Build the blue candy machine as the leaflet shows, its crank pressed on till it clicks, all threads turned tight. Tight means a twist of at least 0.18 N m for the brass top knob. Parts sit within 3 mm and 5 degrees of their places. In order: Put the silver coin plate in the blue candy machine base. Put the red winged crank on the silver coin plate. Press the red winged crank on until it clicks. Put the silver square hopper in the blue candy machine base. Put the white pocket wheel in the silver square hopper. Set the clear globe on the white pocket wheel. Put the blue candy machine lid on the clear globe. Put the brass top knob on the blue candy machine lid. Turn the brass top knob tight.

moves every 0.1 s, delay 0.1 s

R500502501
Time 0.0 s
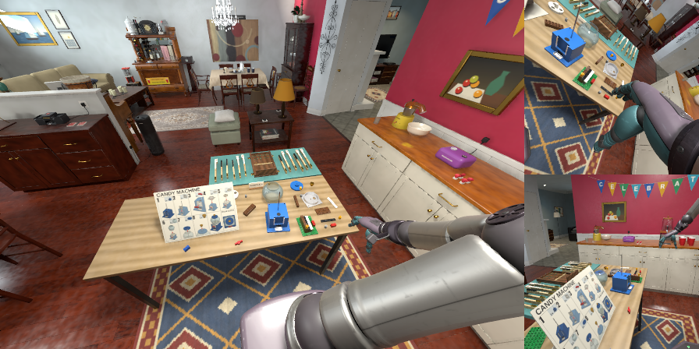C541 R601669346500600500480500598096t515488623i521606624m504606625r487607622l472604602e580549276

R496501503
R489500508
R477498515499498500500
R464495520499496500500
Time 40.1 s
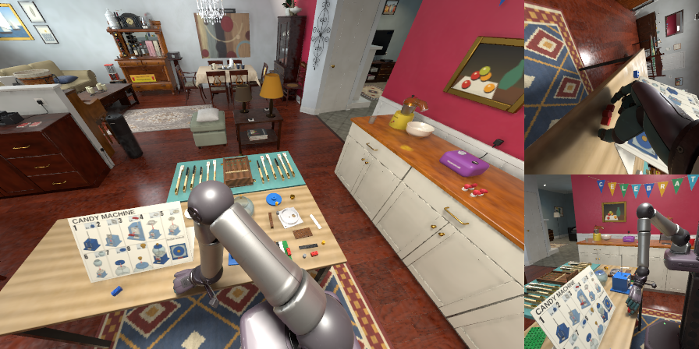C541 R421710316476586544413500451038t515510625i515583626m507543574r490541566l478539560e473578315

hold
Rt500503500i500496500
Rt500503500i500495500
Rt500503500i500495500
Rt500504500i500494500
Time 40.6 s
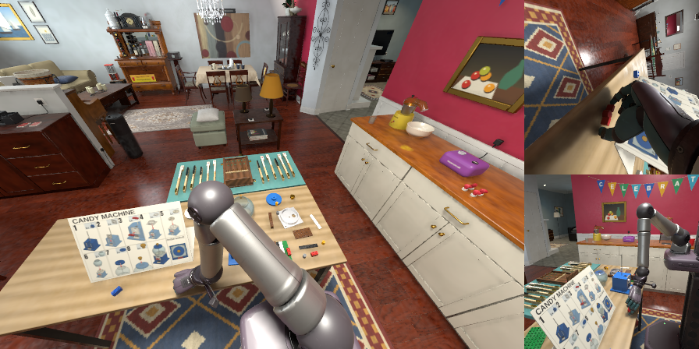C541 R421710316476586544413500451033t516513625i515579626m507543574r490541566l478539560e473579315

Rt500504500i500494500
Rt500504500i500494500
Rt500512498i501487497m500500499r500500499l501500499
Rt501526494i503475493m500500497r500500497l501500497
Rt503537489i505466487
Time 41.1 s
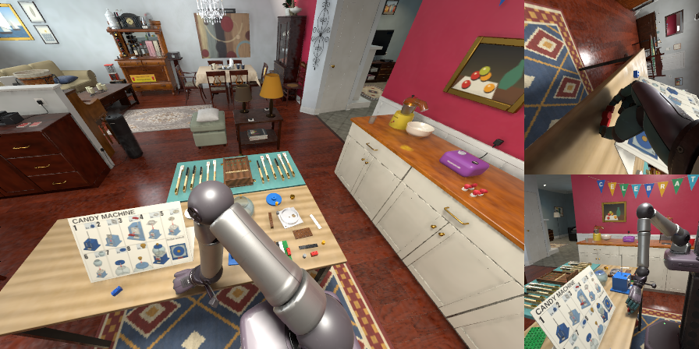C541 R421710316476586544413500451027t515516625i515573626m507543574r490541566l479539559e473579315

Rt503536489m500500497r500500497l501500497
Rt503537488i505464486m500500497r500500497l501501497
Rm500500497
Rm500500497r500500497l500500498
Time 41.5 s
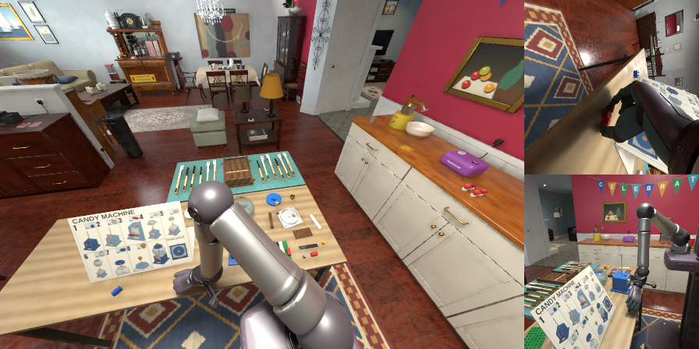C541 R421710316476586544413500451025t515518625i516572626m507543570r490540562l479539556e473579315

R502501499m500500497r500500497l500500498
hold
R502497499t506536488m500500497r500501497l500501498
R501488499
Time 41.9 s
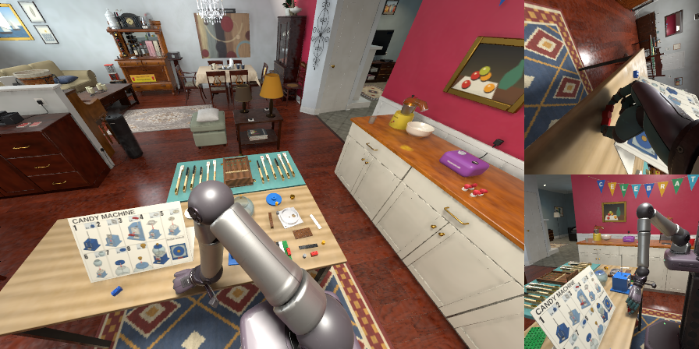C541 R421710316476586544413500452025t514518624i518572626m507543566r490540559l479540553e473579315

R500482500499502500500
R500482500497507499500t506536488m500501498r499501499l500501499
R500487500494515498500
R499492500490523496500
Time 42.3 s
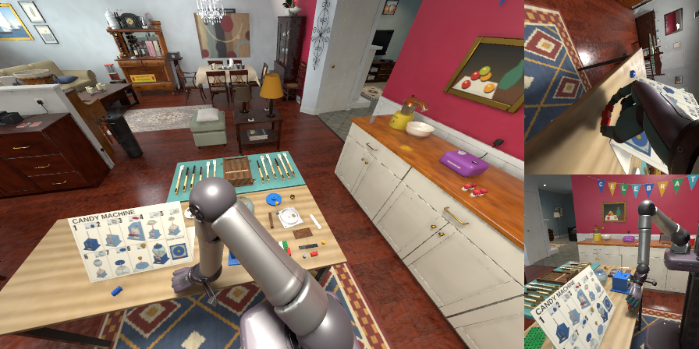C541 R421705316477587544411500454025t515518624i518572626m507544564r490541557l479541551e475574313

R499495500488529496500t505537488m500501500r500502499l500501500
R499496501486533497500
R500496501485535498500
R500496502484536500500
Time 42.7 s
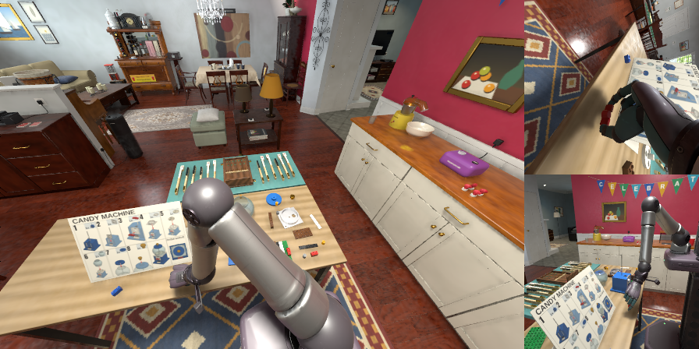C541 R421703316493593536402500482026t516518624i518572626m507545563r490543556l478542551e474570308

R501496501484536501500
R503497502485536503500t506537488
R504497502485536505500
R505497502486536507500
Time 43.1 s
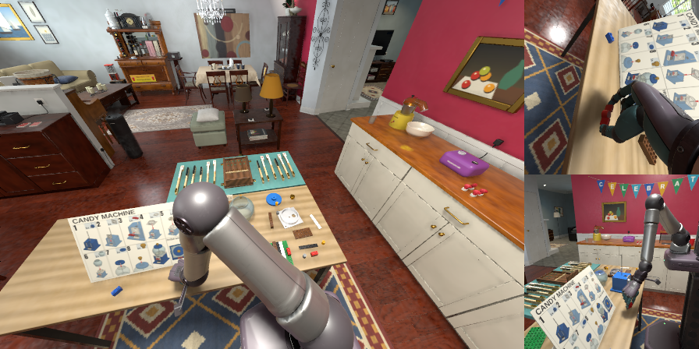C541 R422702316505598518403500524026t517518624i518572626m507545563r490543556l478542551e473568302

R507498502487536508500
R509498501488536509500
R511498501489536510500
R512498500490536512500
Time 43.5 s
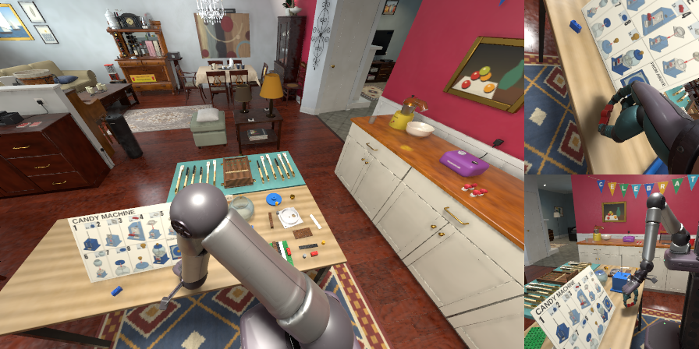C541 R423701316500600501422499562026t519518625i518572626m507545563r490543556l478542551e473567301

R514498501491536513500
R516499500492535514500
R518499499494535515500
R521500498496535515500
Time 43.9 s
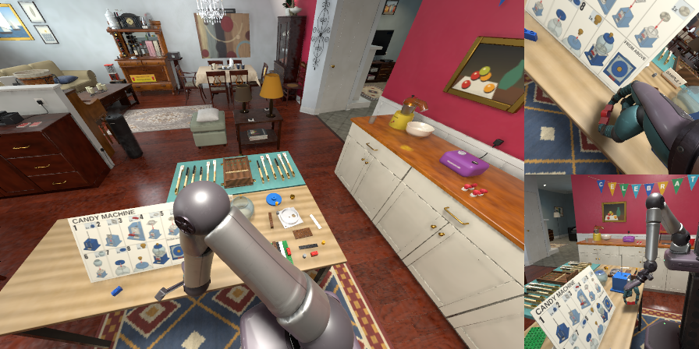C541 R427700317483598492455499589026t519518625i518572626m507545563r490543556l478542551e474567303

R523499497498536516500
R527499497499536516500
R531498496500536516500
R534498495502535516500
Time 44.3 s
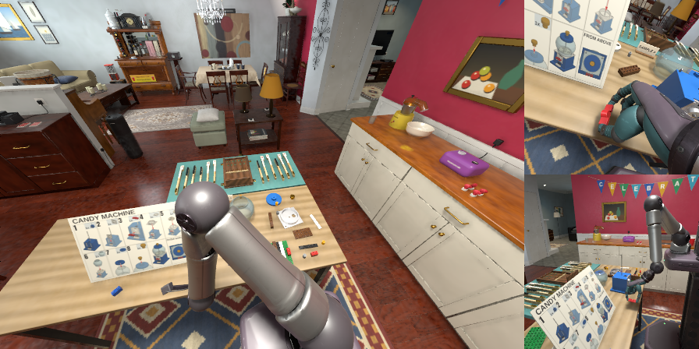C541 R433700316463593500495498600026t519518625i518572626m507545563r490543556l478542551e472570305

R538497495504535515500e487511492
R541497495505535515500
R544496495506536514500
R546496496507536514500
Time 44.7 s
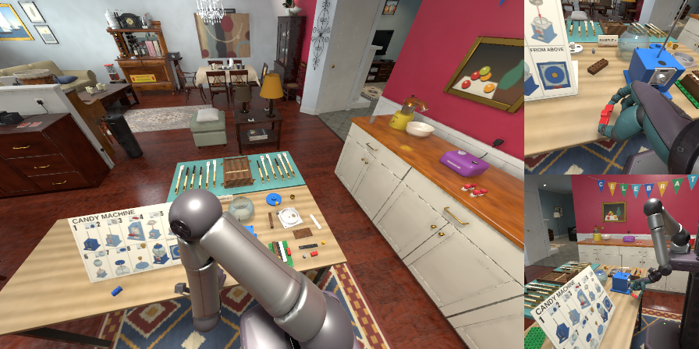C541 R445698316451585520536498593026t519518625i518572626m507545563r490543556l478542551e468574303

R546495497509536513500
R545494498510535512500
R543494500511535511500
R541494503511535510500
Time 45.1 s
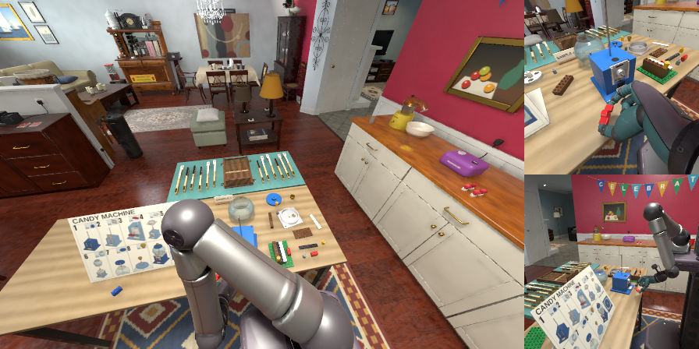C541 R460696316453574548571499570026t519518625i518572626m507545563r490543556l478542551e463580302

R537496507512536510500
R534497512513536509500
R528499518513534507500
R521501525511530505500
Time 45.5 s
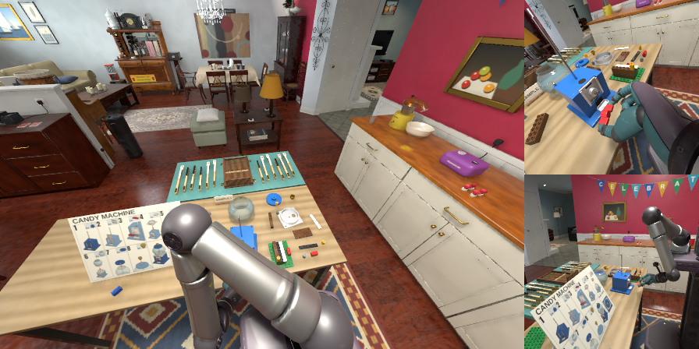C541 R473693319470561574593502536026t519518625i518572626m507545563r490543556l478542551e461585304

R514504528509524504500
R507505527506515502500
R503505520503508501500t502537488
hold
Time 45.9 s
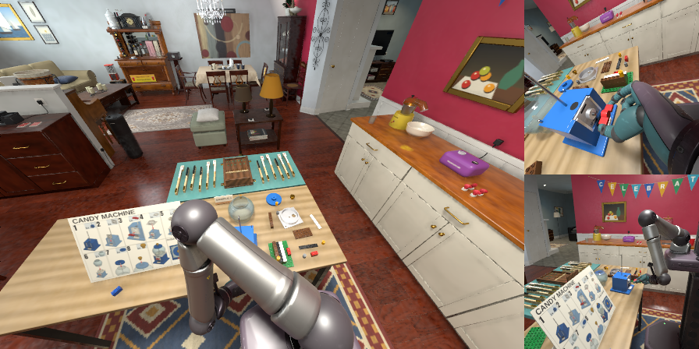C541 R479693328492550586600505507026t519518625i518572626m507545563r490543556l478542551e463588309

hold
hold
hold
R500501500500499500500
R500501500500497499500
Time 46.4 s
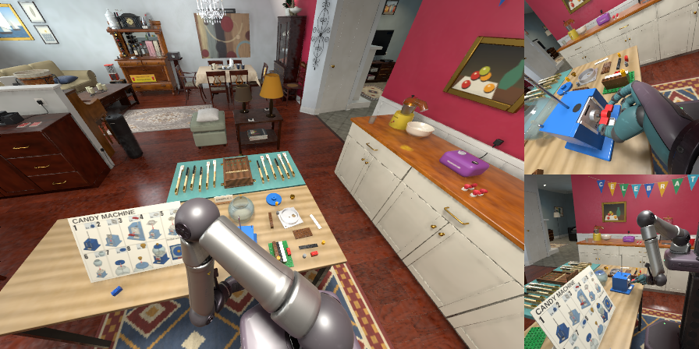C541 R480694331494550586600505504026t518518625i518572626m507545563r490543556l478542551e464589311

R501502501500496498500
R501502502500495498500
R501502504
R500501505
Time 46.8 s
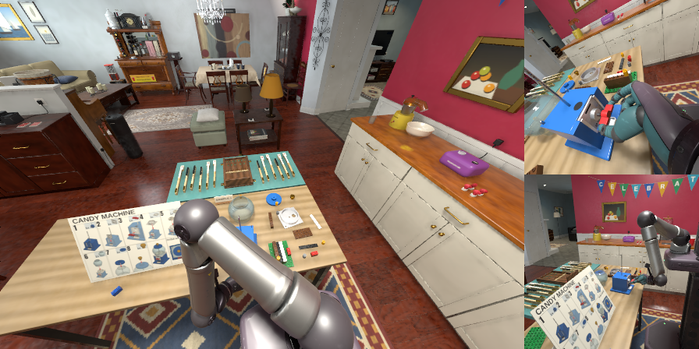C541 R479694332491550586600503509026t518518625i518572626m507545563r490543556l478542551e463589310

R500501506500499500500
R500500507
R501500506
hold
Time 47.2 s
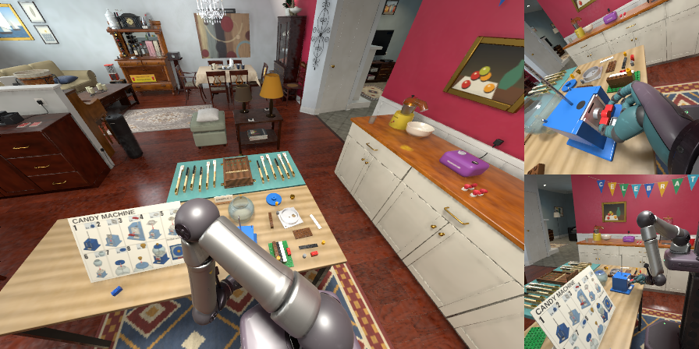C541 R479695334490550586599503510026t518518625i518572626m507545563r490543556l478542551e464589311

hold
hold
hold
Rt502519496i500481495
Rt501500500i500499500
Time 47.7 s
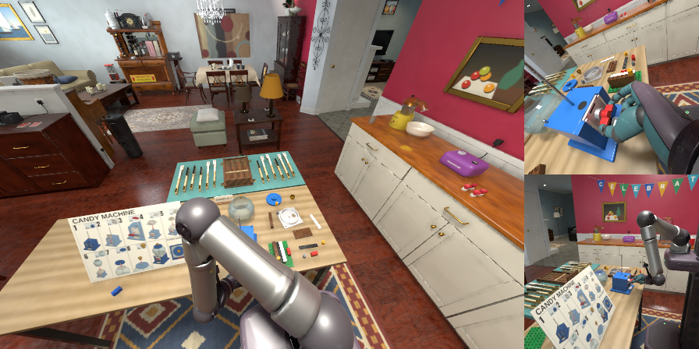C541 R479694335490550586599503510026t517518625i518572626m507545563r490543556l478542551e464589311

Rt500498500i501502500
Rt500496500i501504500
Rt499493500i500508500m500499503r500499502l500499501
Rt498495500i498508500m500499507r500498505l501498505
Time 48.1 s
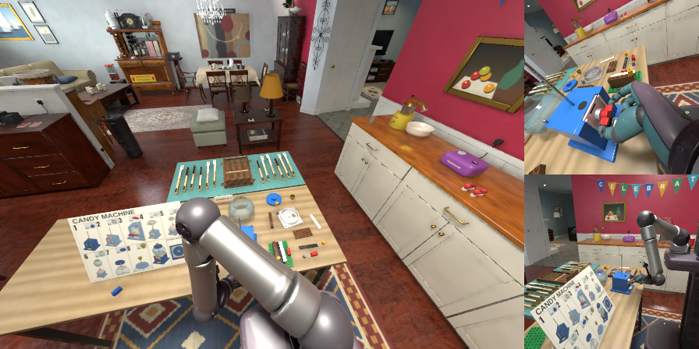C541 R479694335490550586599503510031t517514625i518576626m507545563r490543556l478542551e464589311

Rt498498500i497504500m500498507r500499504l500499503
Rt499502500m500499507r500497504l501498505
Rr500498504l501499504
Rm499500503l501499504
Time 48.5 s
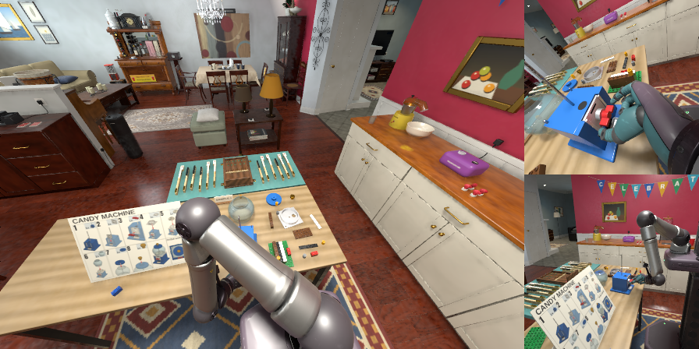C541 R479694335490550586599503510036t516511625i515581626m507543572r490540561l478540556e464589311

hold
Rr500500502l500500502
Rl500500501
Rm500500501
Rr500501501
hold
R501500498
R501497494
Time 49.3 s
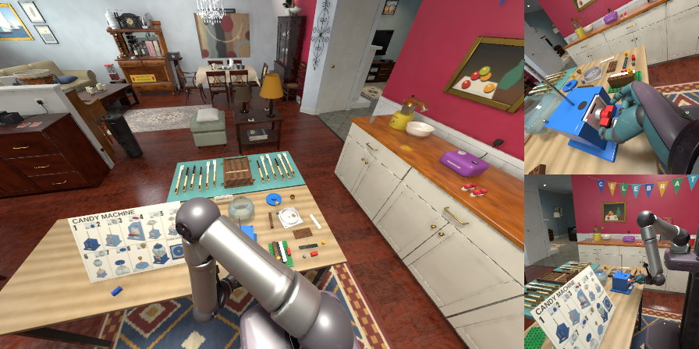C541 R479694335490550586599503510035t516512625i515581626m506543574r490540566l479539560e464589311

R501493489500500499500
R501490487500501498500
R501489488500501498500
R501492492500501498500
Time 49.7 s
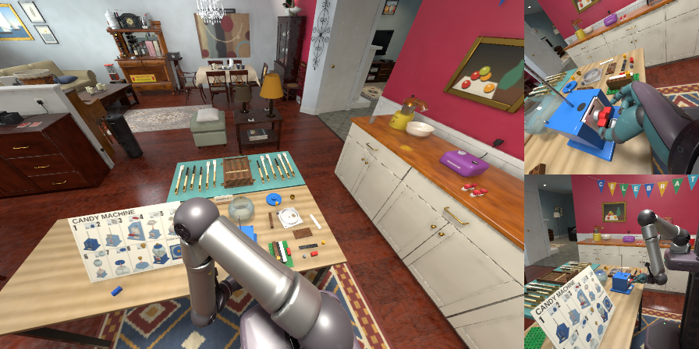C541 R479692332491550586600501509035t516512625i515581626m506543574r490540566l479539560e464587310

hold
hold
Rt500506500i500494500
Rt500512500i500488500
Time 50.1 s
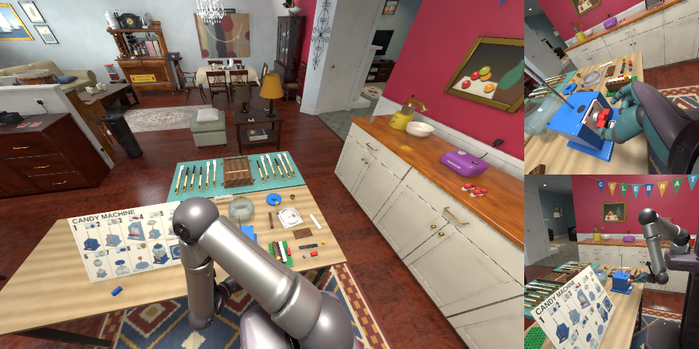C541 R479690330492551586600500509035t516512625i515581626m506543574r490540566l479539560e464586309

Rt499511500i500487500
Rt499511500i500488500
Rt500506499i500492499
hold
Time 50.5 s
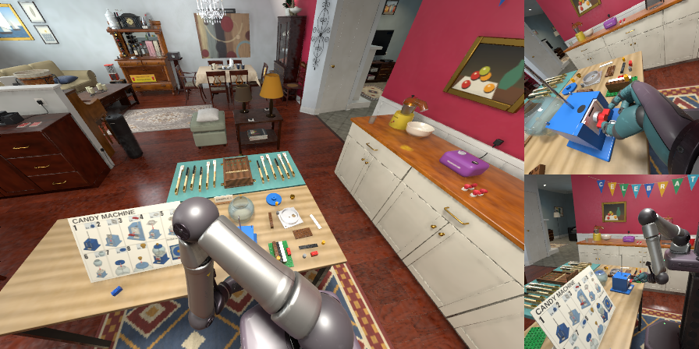C541 R479690330493551586600500509014t515525625i515566626m506543574r490540566l479539560e464586309

Ri500497499
Rt500506499i501491498m500500499r500500499l500500499
Rt500502500i499500500m500501500r500499500l501500500
Rt500507499i501493498m500501499r500500499l500500499
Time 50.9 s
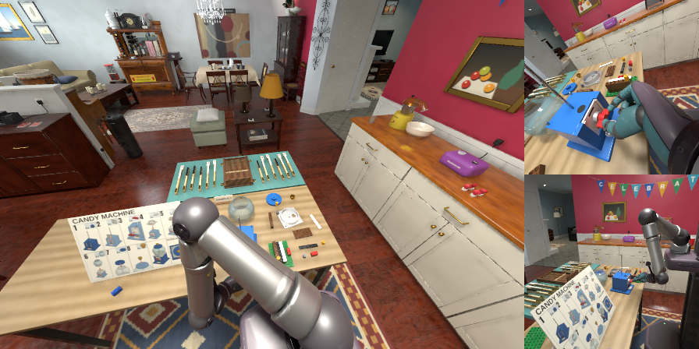C541 R479690330493551586600500509006t515530624i516559624m506543574r490540566l478539559e464586309

Rt502517495i503485494m500500497r500500497l500500498
Rt500499501i500504501m500500501r500500501l500500501
Ri498509503
Rm500500502r500500502
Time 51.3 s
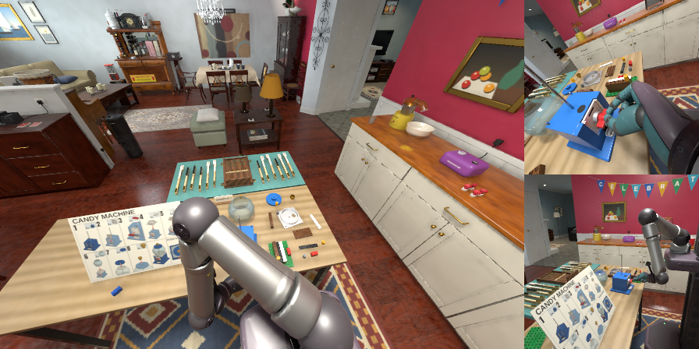C541 R479690330493551586600500509000t516537623i517556623m506543573r490540565l479539559e464586309

Ri499504501
hold
hold
R501502501501500499500
R501503503501501498500
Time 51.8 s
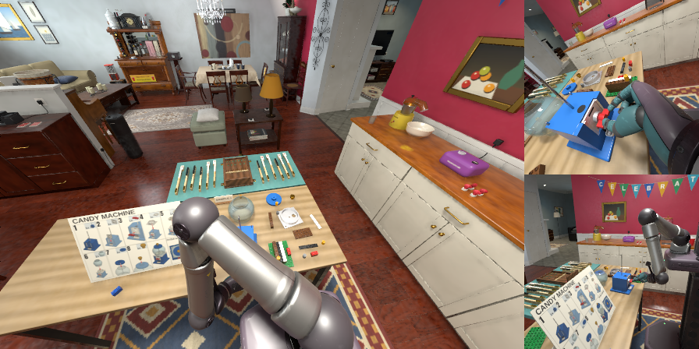C541 R479690330493551586600500509008t515530624i516563626m506544575r490540566l479539560e464586309

R501505504
R500505505
R500506505
R500506504
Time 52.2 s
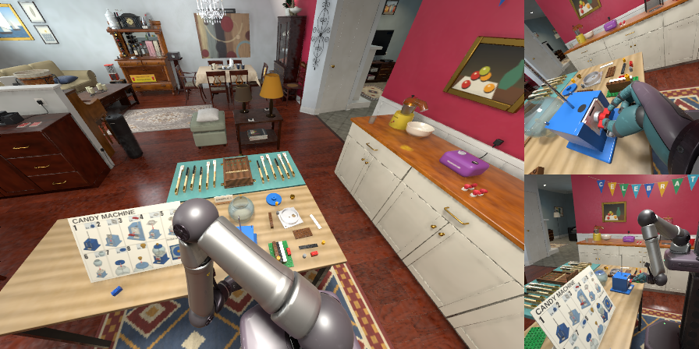C541 R479691332494550586600498508008t515530624i516563626m506544575r490540566l479539560e464588310

R501505503
Rt499500500
Ri499501500
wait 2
R500505505t498500500i499502500
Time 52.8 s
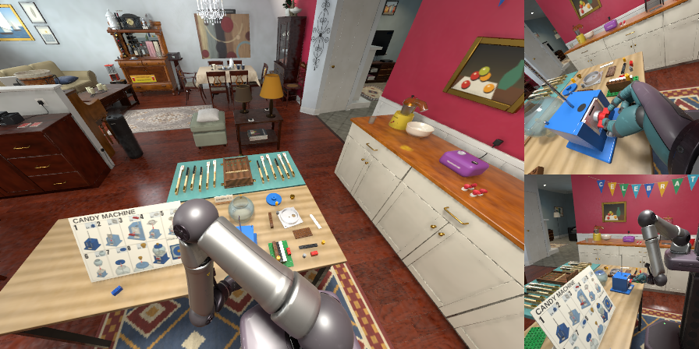C541 R479692333494550587600498508008t516530624i515563625m506544575r490540566l479539560e463588310

R500506507
R500507509
R500508510
hold
Rt498501500
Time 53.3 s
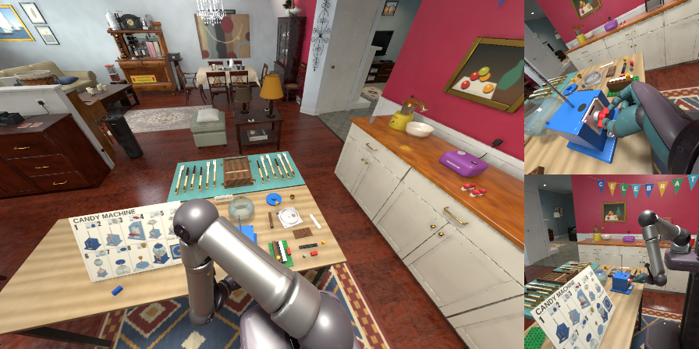C541 R479692333494549587600498508008t516530624i515563625m506544575r490540566l479539560e463589311

Rt499506499i500496499m500500499r500500499l500500499
Rt500511497i501491498m500500497r500500497l501500497
Rt501514496i502488497
Rm500500497r500500497l501500497
